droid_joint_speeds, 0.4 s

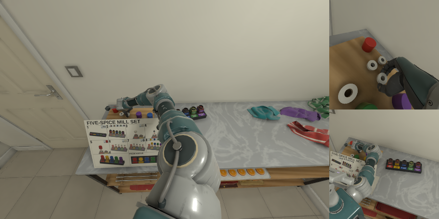R joints 63 58 -93 56 50 -46 80, 583 -559 35, -2 -1 -100, 56 -83 0, 30, tips 15 24 124, 24 68 125, 6 68 125, -10 41 58, -21 40 52. Torso joints 843. Base. Head -70 45. Camera 82 -83 707, 24 -67 -71, -94 -34 0

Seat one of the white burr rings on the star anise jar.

[0.20, 0.30, 0.02, 0.44, 0.00, -0.25, -0.04, 0.85, 0.000, 0.000, 0.000, 0.000, 0.000, 0.000, 0.000, 0.000, 0.000, -0.001, 0.006, -0.004, -0.001, 0.003, -0.003, 0.001, 0.000, 0.000, 0.000, 0.00, 0.00]
